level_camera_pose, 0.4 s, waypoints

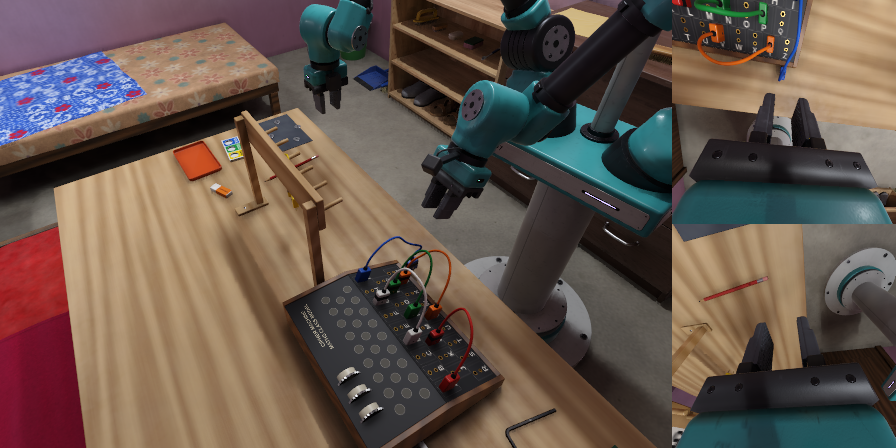R -49 526 957, -1 100 -1, 86 1 50, 32. L 161 524 558, -38 90 -22, -49 0 87, 24. Camera 689, -4 71 71, 100 5 0
R488632489499600499586501550032 L540631390462590478451500587024

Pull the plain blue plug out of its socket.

L530627384459588476450501587021
